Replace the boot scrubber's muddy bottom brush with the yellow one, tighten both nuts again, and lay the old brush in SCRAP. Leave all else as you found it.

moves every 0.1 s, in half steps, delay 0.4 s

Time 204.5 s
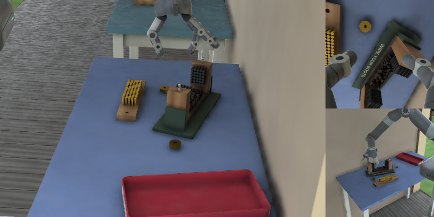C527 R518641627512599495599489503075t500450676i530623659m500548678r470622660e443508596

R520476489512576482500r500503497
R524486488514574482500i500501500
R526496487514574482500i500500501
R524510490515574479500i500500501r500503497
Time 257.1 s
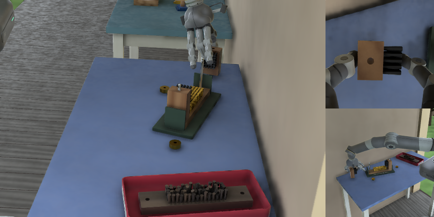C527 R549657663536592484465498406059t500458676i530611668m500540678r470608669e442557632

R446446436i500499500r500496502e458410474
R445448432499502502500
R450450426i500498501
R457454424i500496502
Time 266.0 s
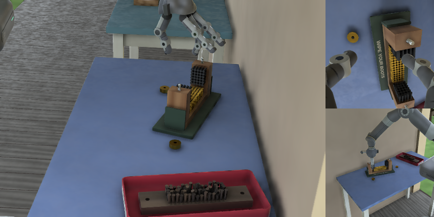C527 R521641626516598493589482457075t500450676i530625657m500548678r470622659e441509599

R486528508500422515500
R487530505503426512500
R485536506504436509500
R480556509502460506500
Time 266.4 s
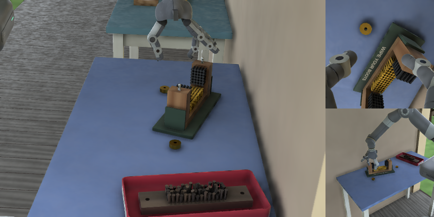C527 R517646628508600496598493517075t500450676i530625657m500548678r470622659e447511593

R478574512501484502500
R484572508
R492554502
R498528501
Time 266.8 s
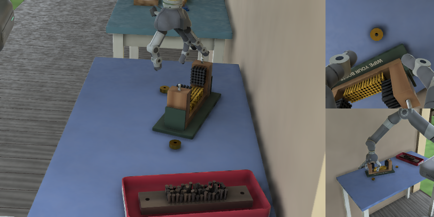C527 R513654629501600500577499564075t500450676i530625657m500548678r470622659e454516586

hold
R500500500
hold
R499502498t500504500m500496500r500502498
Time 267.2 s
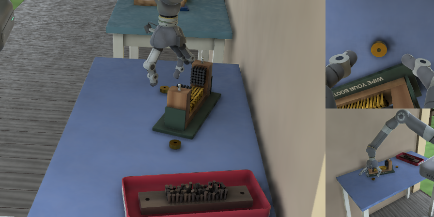C527 R510668631500600500575500566075t500450676i530625657m500548678r470622659e458524589

R500516500500496500500t500512500m500488500
R500530500501494502500t500512500m500488500
R500528500t500512500m500488500r500503497
R500520500t500502500m500497500
R500512500t500508498i500496503m500488497r500501499
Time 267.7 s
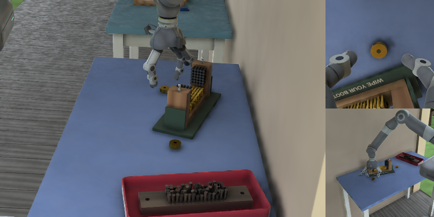C527 R510668631500600500575500566074t500450676i530625657m500547678r470622659e459525590

R500512500t500502500i500500499m500499500r500504496
Rt500508499i500498502m500490498r500502498
Rt500502501i500503498m500502502r500505495
Rt500504499i500500501m500493499r500504496
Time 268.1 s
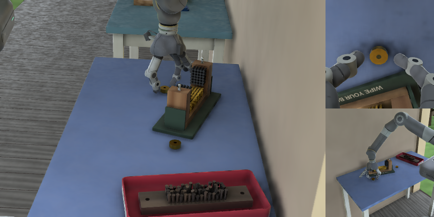C527 R510674631499600500573500568049t500462676i530625657m500534678r470621661e461529590

Rt500500501i500501499m500504501r500503497
Rt500503501m500498501r500505495
R499500498t500509501m500497501
R499500498499498498500t500505500
